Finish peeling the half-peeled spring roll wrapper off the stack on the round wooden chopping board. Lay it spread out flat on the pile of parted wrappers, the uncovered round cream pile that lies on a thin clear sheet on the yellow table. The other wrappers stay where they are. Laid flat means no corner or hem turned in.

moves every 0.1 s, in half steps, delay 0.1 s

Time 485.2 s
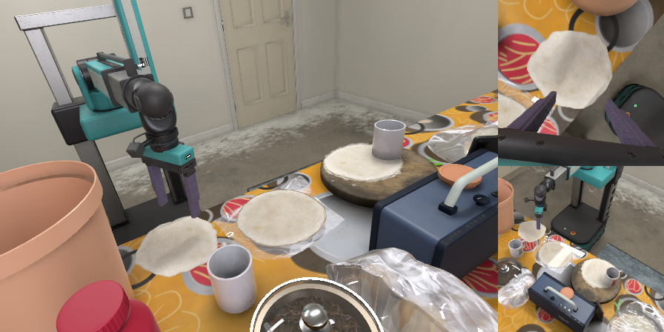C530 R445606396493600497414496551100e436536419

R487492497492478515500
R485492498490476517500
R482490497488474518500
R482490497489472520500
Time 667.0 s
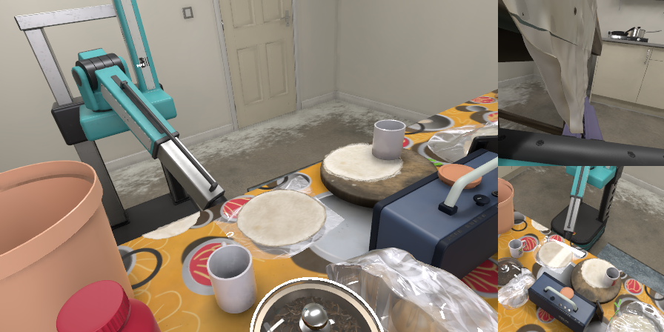C530 R418662391424507435435500576003e457641449

R500504500502500499500
R500508500503500497500
R500510500503500497500
R500510500503500497500
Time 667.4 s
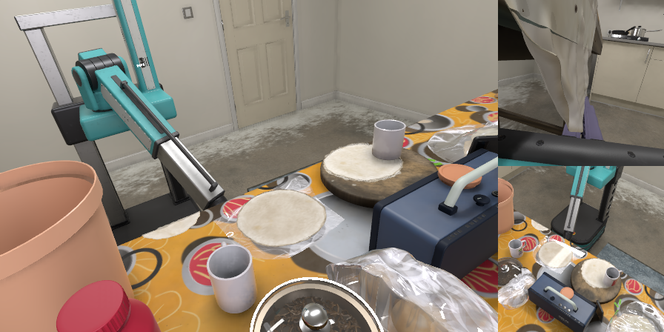C530 R418662391424508435435500576003e457641449

R500510500503500497500
R500510500503500495500
hold
hold
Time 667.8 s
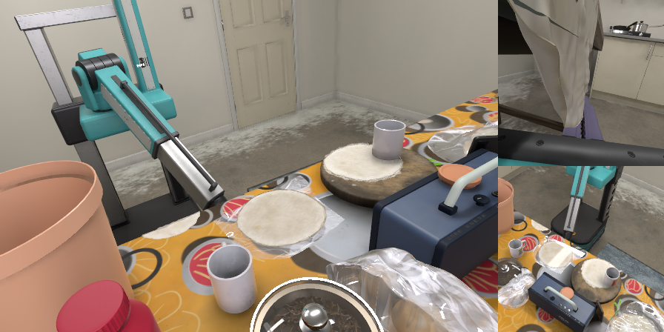C530 R418664391424511435435500576003e456641449

hold
hold
hold
hold
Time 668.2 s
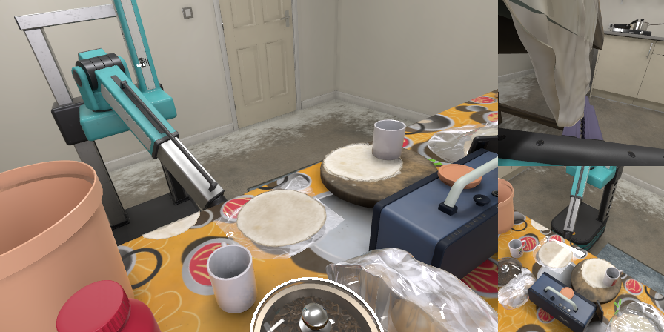C530 R418665391425512435435500576003e456641449

hold
hold
R500500500500500500540
R500500500500500500540
R500500500500500500540
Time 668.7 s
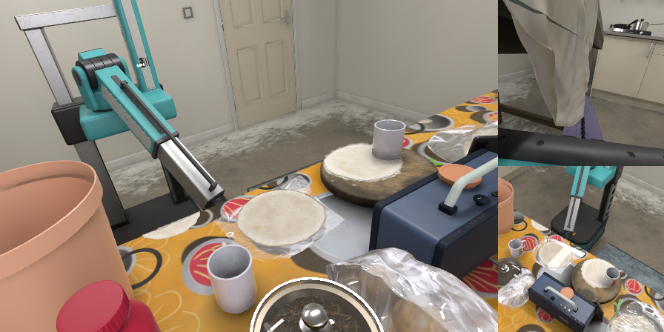C530 R418665391425512435435500576003e456641449

R500500500500500500540
R500500500500500500540
hold
hold
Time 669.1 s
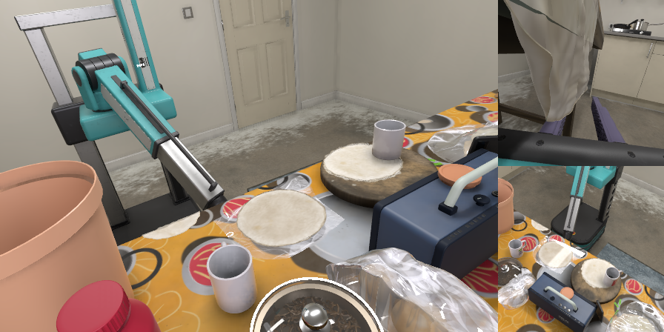C530 R418665391425512435435500576043e456641449

hold
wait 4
R510498506501500502504
R520498511499500502507
R527498513
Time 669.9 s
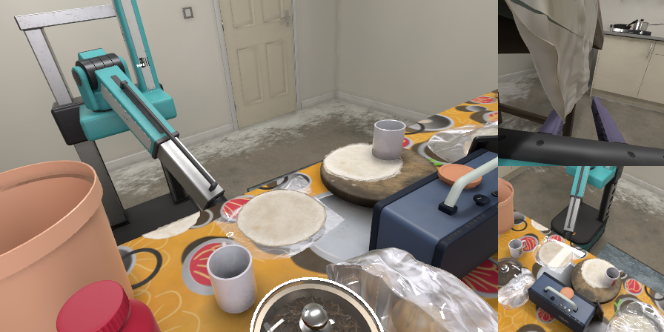C530 R419665392425512435435500576044e457641450

R525496514497500503510
R527496515497500503500
R530498517497500505503
R530498517497500505500
